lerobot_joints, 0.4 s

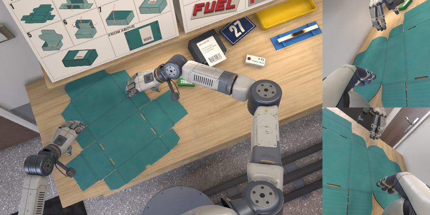R joints 62 40 -82 76 108 -43 -54, 595 -135 52, 4 12 -99, 32 94 12, 96, tips 15 -12 123, 21 106 124, 4 106 125, -13 107 122, -28 104 102. L joints 33 47 -46 95 73 -48 -28, 553 187 53, 8 -10 -99, -58 80 -13, 96, tips 15 12 123, 21 -106 124, 4 -106 125, -13 -107 122, -28 -104 102. Torso joints 794. Base. Camera 220 -25 1332, 22 -11 -97, -48 -87 -1
{"right_j1.pos": 62.2, "right_j2.pos": 40.4, "right_j3.pos": -82.0, "right_j4.pos": 76.3, "right_j5.pos": 107.7, "right_j6.pos": -42.6, "right_j7.pos": -54.4, "right_grip.pos": 100, "right_thumb_x.pos": 15.0, "right_thumb_y.pos": -12.1, "right_thumb_z.pos": 123.1, "right_index_x.pos": 21.1, "right_index_y.pos": 105.7, "right_index_z.pos": 124.2, "right_middle_x.pos": 4.0, "right_middle_y.pos": 106.4, "right_middle_z.pos": 125.3, "right_ring_x.pos": -12.5, "right_ring_y.pos": 106.7, "right_ring_z.pos": 121.6, "right_little_x.pos": -28.1, "right_little_y.pos": 104.4, "right_little_z.pos": 102.2, "left_j1.pos": 33.2, "left_j2.pos": 46.9, "left_j3.pos": -46.3, "left_j4.pos": 95.0, "left_j5.pos": 73.4, "left_j6.pos": -48.3, "left_j7.pos": -27.6, "left_grip.pos": 100, "left_thumb_x.pos": 15.0, "left_thumb_y.pos": 12.0, "left_thumb_z.pos": 123.1, "left_index_x.pos": 21.1, "left_index_y.pos": -105.7, "left_index_z.pos": 124.2, "left_middle_x.pos": 4.0, "left_middle_y.pos": -106.2, "left_middle_z.pos": 125.3, "left_ring_x.pos": -12.5, "left_ring_y.pos": -106.9, "left_ring_z.pos": 121.5, "left_little_x.pos": -28.1, "left_little_y.pos": -104.4, "left_little_z.pos": 102.2, "t1.pos": 794.3, "forward.pos": 0.0, "left.pos": 0.0, "turn_left.pos": 0.0}

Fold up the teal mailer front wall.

{"right_j1.pos": 59.7, "right_j2.pos": 38.5, "right_j3.pos": -80.9, "right_j4.pos": 72.2, "right_j5.pos": 108.6, "right_j6.pos": -42.4, "right_j7.pos": -58.4, "right_grip.pos": 100, "right_thumb_x.pos": 14.9, "right_thumb_y.pos": -12.0, "right_thumb_z.pos": 123.1, "right_index_x.pos": 21.1, "right_index_y.pos": 105.6, "right_index_z.pos": 124.3, "right_middle_x.pos": 3.9, "right_middle_y.pos": 106.3, "right_middle_z.pos": 125.3, "right_ring_x.pos": -12.6, "right_ring_y.pos": 106.7, "right_ring_z.pos": 121.6, "right_little_x.pos": -28.1, "right_little_y.pos": 104.3, "right_little_z.pos": 102.2, "left_j1.pos": 32.4, "left_j2.pos": 44.9, "left_j3.pos": -46.9, "left_j4.pos": 91.5, "left_j5.pos": 73.4, "left_j6.pos": -46.6, "left_j7.pos": -30.2, "left_grip.pos": 100, "left_thumb_x.pos": 15.0, "left_thumb_y.pos": 12.0, "left_thumb_z.pos": 123.1, "left_index_x.pos": 21.1, "left_index_y.pos": -105.7, "left_index_z.pos": 124.2, "left_middle_x.pos": 4.0, "left_middle_y.pos": -106.2, "left_middle_z.pos": 125.3, "left_ring_x.pos": -12.6, "left_ring_y.pos": -106.9, "left_ring_z.pos": 121.5, "left_little_x.pos": -28.2, "left_little_y.pos": -104.4, "left_little_z.pos": 102.2, "t1.pos": 794.2, "forward.pos": 0.0, "left.pos": -0.2, "turn_left.pos": 0.0}
